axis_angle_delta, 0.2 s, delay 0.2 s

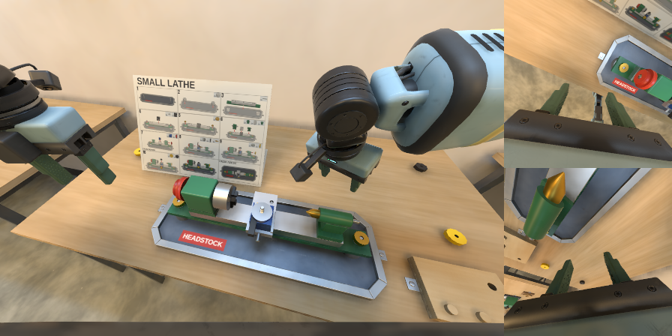R 446 -197 149, 17 -39 -91, 75 65 -13, 58. L 396 298 211, 1 0 -100, 1 -100 0, 69. Base. Head 0 46. Camera 198 0 441, 69 0 -72, 0 -100 0

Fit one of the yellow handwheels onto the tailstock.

right position: -1.8 -9.0 -3.7; rotation: -0.51 -0.61 -0.60 18.5
left position: 0.0 0.0 0.0
base: 0.0 0.0 0.0
